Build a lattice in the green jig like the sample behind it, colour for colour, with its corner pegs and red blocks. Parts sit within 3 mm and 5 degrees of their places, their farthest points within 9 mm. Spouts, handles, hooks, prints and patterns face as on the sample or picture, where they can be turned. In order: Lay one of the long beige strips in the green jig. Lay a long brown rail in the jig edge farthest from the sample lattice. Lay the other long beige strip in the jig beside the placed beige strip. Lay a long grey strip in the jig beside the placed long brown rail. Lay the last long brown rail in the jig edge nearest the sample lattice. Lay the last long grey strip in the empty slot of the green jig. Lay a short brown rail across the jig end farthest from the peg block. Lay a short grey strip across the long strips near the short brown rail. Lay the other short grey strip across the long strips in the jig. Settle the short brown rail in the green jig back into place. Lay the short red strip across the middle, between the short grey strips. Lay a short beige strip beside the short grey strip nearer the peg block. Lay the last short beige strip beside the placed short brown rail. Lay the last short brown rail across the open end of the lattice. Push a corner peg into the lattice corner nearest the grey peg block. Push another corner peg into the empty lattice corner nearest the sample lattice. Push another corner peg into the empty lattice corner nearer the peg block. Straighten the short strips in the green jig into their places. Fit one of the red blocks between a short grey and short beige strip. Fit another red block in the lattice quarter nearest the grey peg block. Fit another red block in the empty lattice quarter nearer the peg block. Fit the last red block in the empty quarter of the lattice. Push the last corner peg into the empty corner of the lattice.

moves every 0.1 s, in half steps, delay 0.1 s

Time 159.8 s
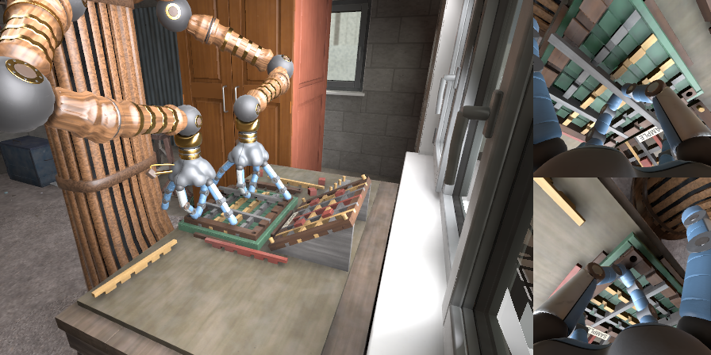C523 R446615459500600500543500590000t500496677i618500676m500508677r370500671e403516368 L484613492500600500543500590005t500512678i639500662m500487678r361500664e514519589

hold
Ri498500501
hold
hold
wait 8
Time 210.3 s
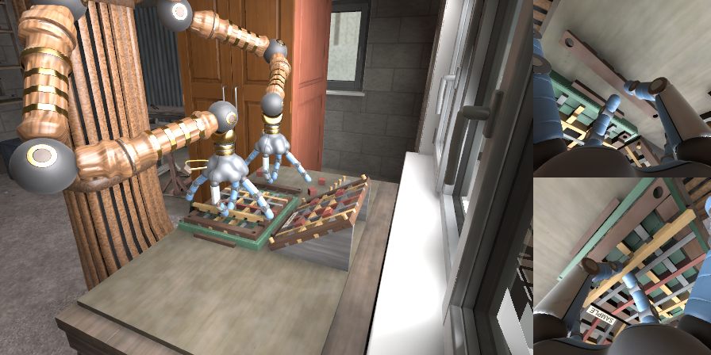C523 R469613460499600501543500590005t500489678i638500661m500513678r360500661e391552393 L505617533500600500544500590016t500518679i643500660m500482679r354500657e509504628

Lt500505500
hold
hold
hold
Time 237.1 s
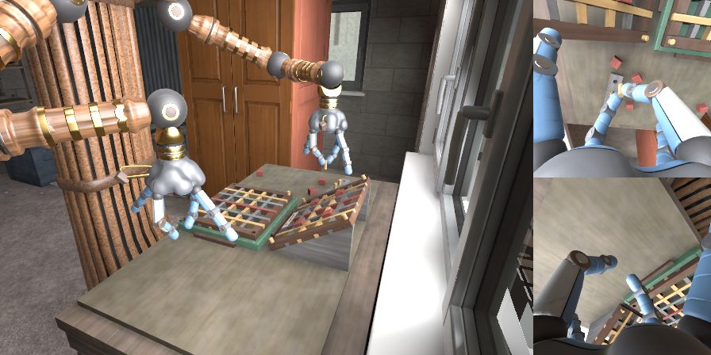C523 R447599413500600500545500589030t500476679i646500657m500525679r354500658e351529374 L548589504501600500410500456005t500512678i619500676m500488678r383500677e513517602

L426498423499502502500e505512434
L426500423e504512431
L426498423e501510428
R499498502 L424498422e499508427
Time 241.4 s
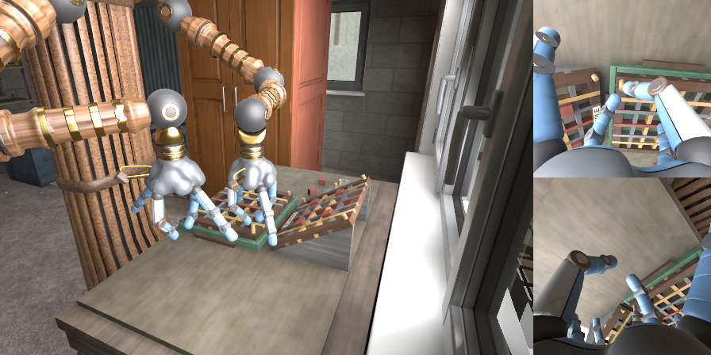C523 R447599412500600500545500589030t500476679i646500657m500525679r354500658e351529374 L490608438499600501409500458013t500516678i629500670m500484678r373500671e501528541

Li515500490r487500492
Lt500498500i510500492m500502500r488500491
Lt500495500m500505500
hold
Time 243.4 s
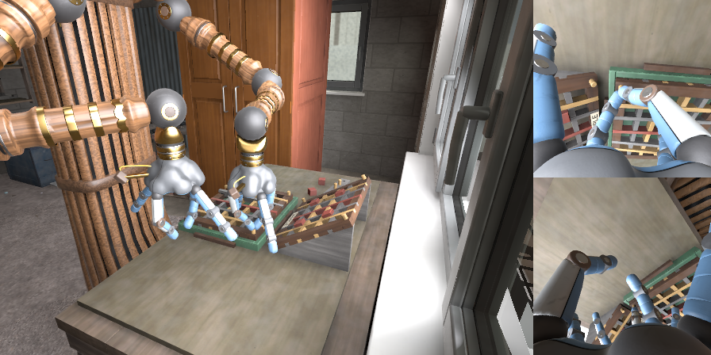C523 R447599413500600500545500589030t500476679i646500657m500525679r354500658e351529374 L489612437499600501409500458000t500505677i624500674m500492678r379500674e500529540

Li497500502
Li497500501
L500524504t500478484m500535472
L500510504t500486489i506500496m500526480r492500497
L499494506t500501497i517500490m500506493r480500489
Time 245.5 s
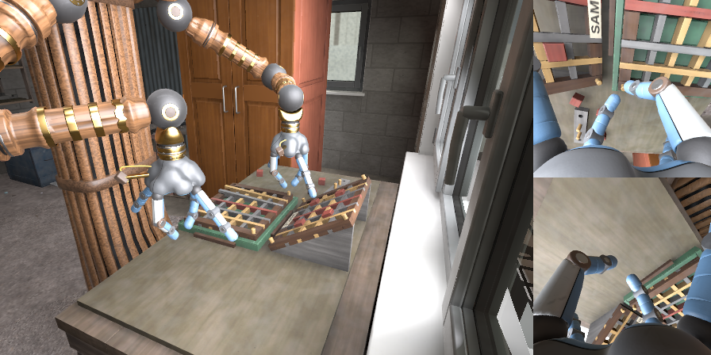C523 R447599412500600500545500589030t500476679i646500657m500525679r354500658e351529374 L521606501500600500409500458016t500518679i646500657m500482679r354500658e506527606

L545500596e484486574
L548498595e484482571
L547498597e481480567
L548500595e481480563
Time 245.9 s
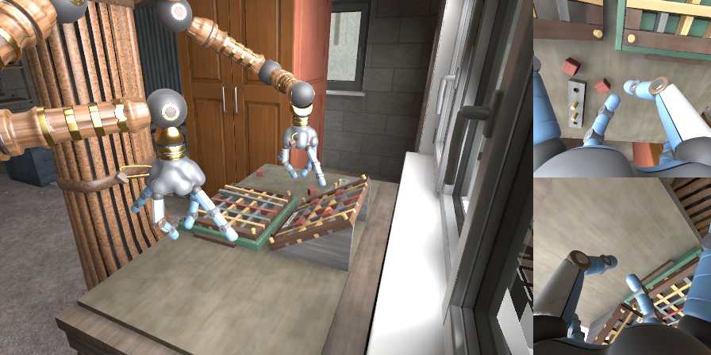C523 R447599413500600500545500589030t500476679i646500657m500525679r354500658e351529374 L530606519500600500410500457016t500518679i646500657m500482679r354500658e503524619

L554500589500498500500e484480553
L559498579
L568498554
L579498527
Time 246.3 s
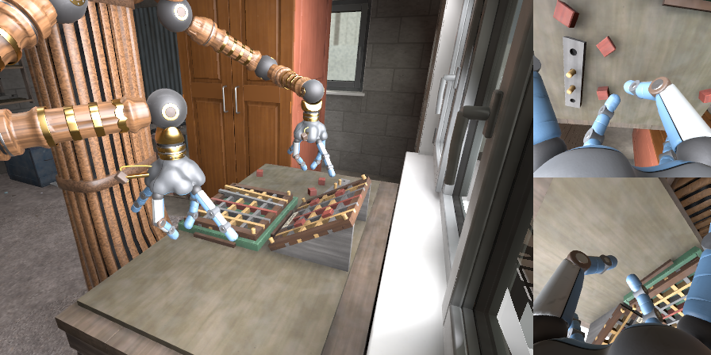C523 R447599413500600500545500589030t500476679i646500657m500525679r354500658e351529374 L542606538500600500410500457016t500518679i646500657m500482679r354500658e499520632

L587500496e534484455
L589502471e543484435
L580510462e541490426
L567518466e531498432
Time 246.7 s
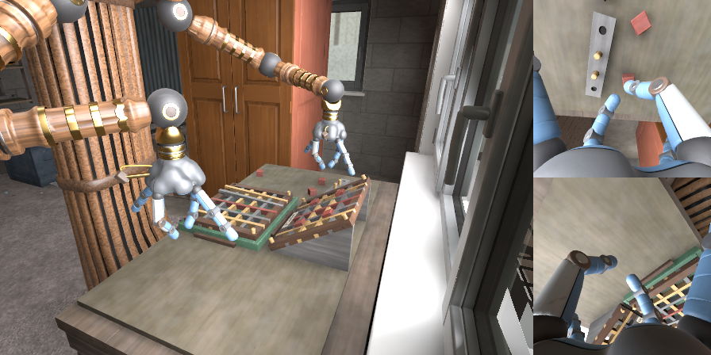C523 R448599413500600500545500589030t500476679i646500657m500525679r354500658e351529374 L563607538499600500410499456016t500518679i646500657m500482679r354500658e507516621

L541524479499498497500e517504452
L516526491
L503516499
hold
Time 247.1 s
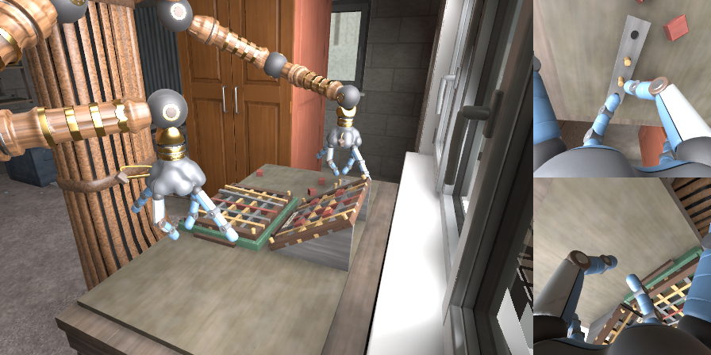C523 R447599412500600500545500589030t500476679i646500657m500525679r354500658e351529374 L572611534499600500410499456016t500518679i646500657m500482679r354500658e509517614

hold
hold
hold
L498508499
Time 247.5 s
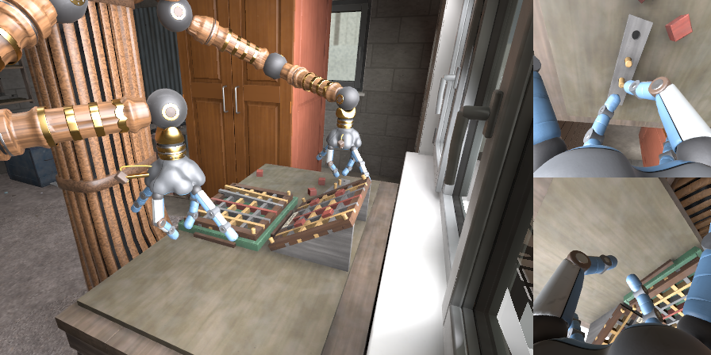C523 R447599413500600500545500589030t500476679i646500657m500525679r354500658e351529374 L572612534500600500410500456016t500518679i646500657m500482679r354500658e509518614

L498516499501500498500
L497522501
L497522501
L497520501
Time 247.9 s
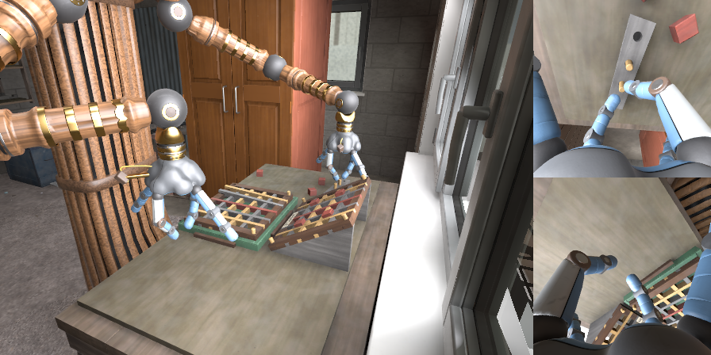C523 R447599413500600500545500589030t500476679i646500657m500525679r354500658e351529374 L572617534500600500410500456016t500518679i646500657m500482679r354500658e508520613

L497516501
L497510501
hold
hold
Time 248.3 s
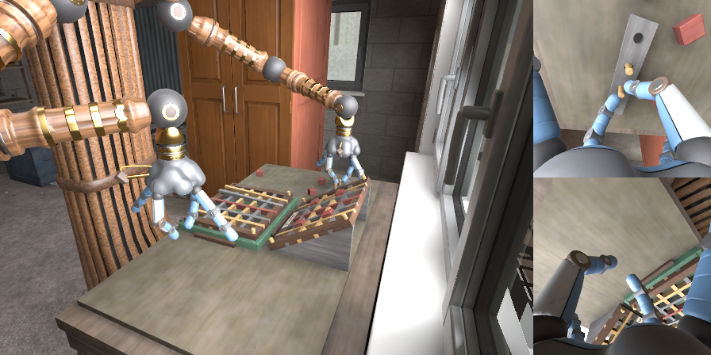C523 R447599413500600500545500589030t500476679i646500657m500525679r354500658e351529374 L571619534500600500410500456016t500518679i646500657m500482679r354500658e508521612

hold
Lt500495500m500505500
hold
Lt500495500m500505500
Lt500499500m500501500
Lt500491494i497500503m500515491r502500501
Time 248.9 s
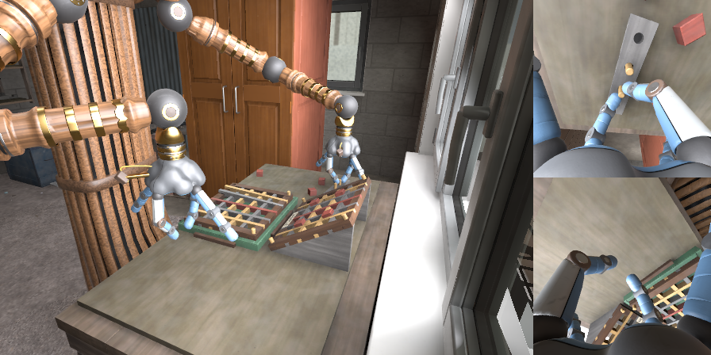C523 R447599413500600500545500589030t500476679i646500657m500525679r354500658e351529374 L571619534500600500410501456009t500514679i646500657m500485680r354500658e508521612

Lt500482488i494500505m500528481r505500504
Lt500476483i492500506m500536472r508500507
Li492500506m500535473r507500506
L499490502i492500506r506500504
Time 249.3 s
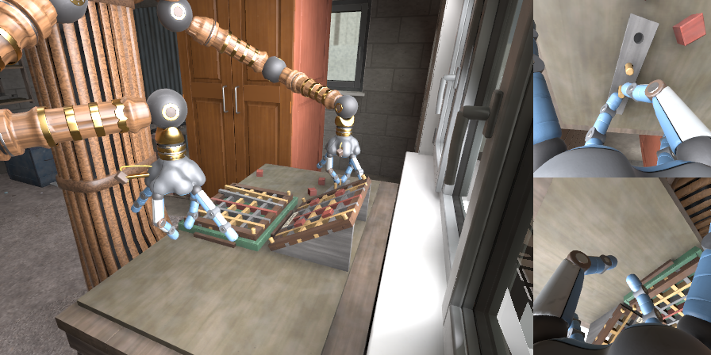C523 R447599413500600500545500589030t500476679i646500657m500525679r354500658e351529374 L571619534500600500410501456005t500512678i640500662m500488678r362500665e508521612

L498476504i492500505r505500504
L492460502500502500500i492500505r503500502e506482510
L478450499i492500505e507476516
L456450496500502500500i492500505
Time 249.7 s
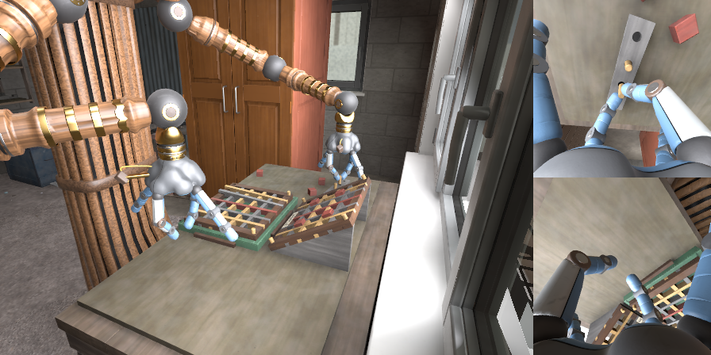C523 R447599413500600500545500589030t500476679i646500657m500525679r354500658e351529374 L571615534501600500410501456005t500512678i630500669m501488678r371500671e508519614

L429462495499504502500i492500504r501500501
L408478493499506502500i492500504r502500501e483506532
L400490491500506500500i493500504r501500500e482510529
L397498491502506501500e480516523
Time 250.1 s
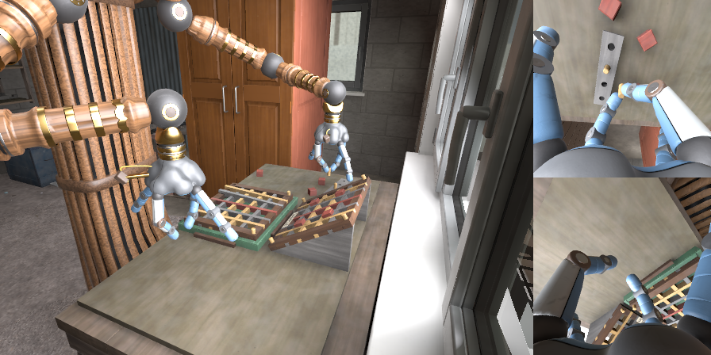C523 R447599413500600500545500589030t500476679i646500657m500525679r354500658e351529374 L557606532501600500409501459005t500512678i621500674m501488678r372500672e506518622

L396500490501506503500e480518519
L396500490e481518517
L397500491501504503500e482518513
L397500491501506503500e484518509
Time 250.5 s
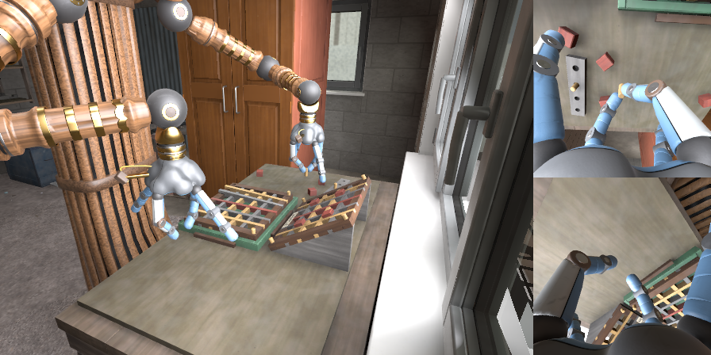C523 R447599413500600500545500589030t500476679i646500657m500525679r354500658e351529374 L535606530501600500407501462005t500512678i616500677m501488678r377500675e501521628

L397500491499506502500e484518507
L396500490499506502500e485520503
L397498491502506501500e488520498
L397500491502506501500e489522494
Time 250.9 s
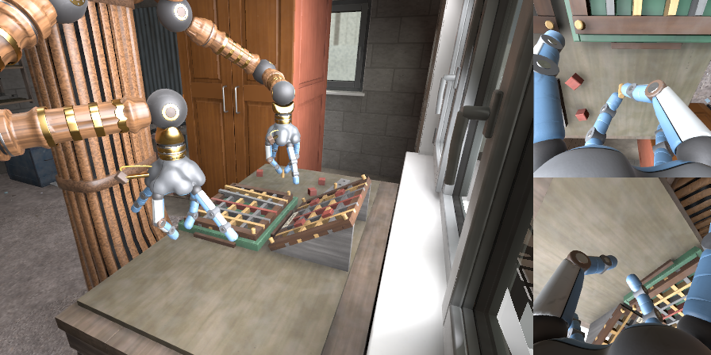C523 R447599413500600500545500589030t500476679i646500657m500525679r354500658e351529374 L512606527501600500406501467005t500512678i616500677m501488678r378500675e497525630

L397500491501506503500e489524491
L397500491501506503500e491524488
L397500491e491526484
L402504491500504500500e492526482
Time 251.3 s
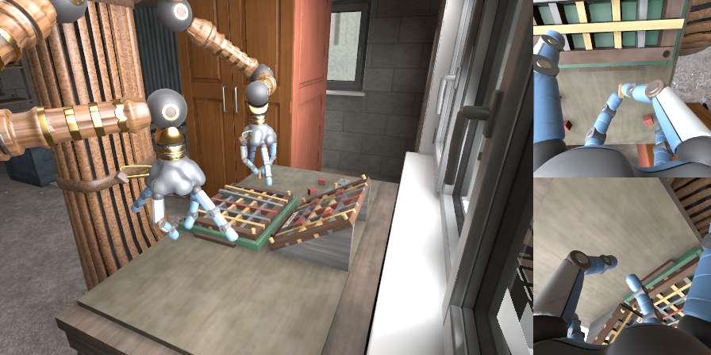C523 R447599413500600500545500589030t500476679i646500657m500525679r354500658e351529374 L490606525501600500404501471005t500512678i616500677m501488678r378500675e494530629

L413508493500506500500
L432514495
L458518497501502503500
L479516500499502502500
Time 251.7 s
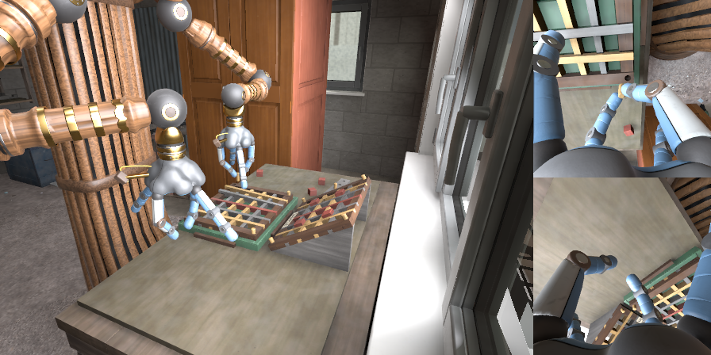C523 R447599412500600500545500589030t500476679i646500657m500525679r354500658e351529374 L471608523501600500404501474005t500512678i616500677m501488678r378500675e492536625

hold
hold
hold
hold
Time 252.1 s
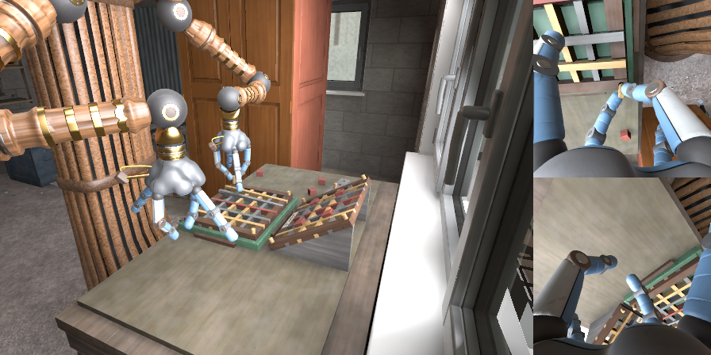C523 R447599413500600500545500589030t500476679i646500657m500525679r354500658e351529374 L468610523500600500403500475005t500512678i616500677m501488678r378500675e491537624

L497502501503500499500
L498504499
L498504499
L499506502
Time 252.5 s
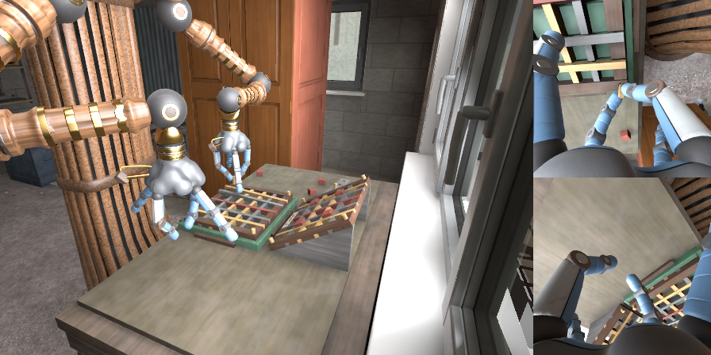C523 R447599412500600500545500589030t500476679i646500657m500525679r354500658e351529374 L468611522501600501403501475005t500512678i616500677m501488678r378500675e491538623

L499506502
L499508502
L499508502
L499508502
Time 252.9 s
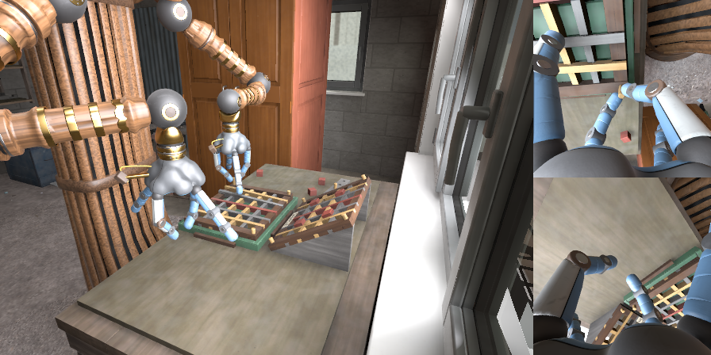C523 R447599413500600500545500589030t500476679i646500657m500525679r354500658e351529374 L468612522501600501403501475005t500512677i616500677m501488678r378500675e491538623

hold
hold
L498502504
hold
